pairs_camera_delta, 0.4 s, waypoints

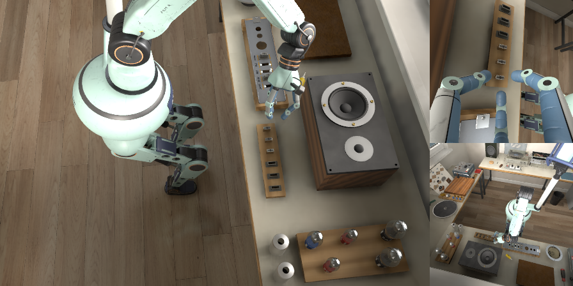R 186 -93 1261, -18 86 47, -97 -25 7, 37, tips 0 -27 147, 23 13 147, -23 13 147. Base. Camera 1202, -2 -43 -90

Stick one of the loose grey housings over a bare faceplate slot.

position x=+5 y=+100 z=-43 rotation rx=-4.9 ry=-27.3 rz=-24.6 grip=+1 thumb thumb_x=+0 thumb_y=+0 thumb_z=+0 index index_x=+0 index_y=+0 index_z=+0 middle middle_x=+0 middle_y=+0 middle_z=+0 | base forward=+0 left=+0 turn_left=+0.0
